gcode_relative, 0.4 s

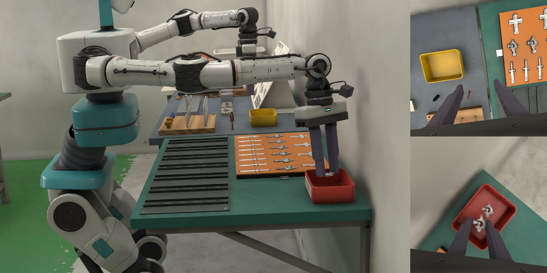R 640 -441 856, 7 -14 -99, -89 -45 0, 32. L 529 193 957, 0 0 -100, -8 -100 0, 70. Base. Camera 316 -1655 1291, 2 97 -26, 100 -4 -6

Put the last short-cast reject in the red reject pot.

T1 G91 G1 X-0.4 Y0.8 Z-24.9 A0.0 B-0.4 C0.3 S25.8
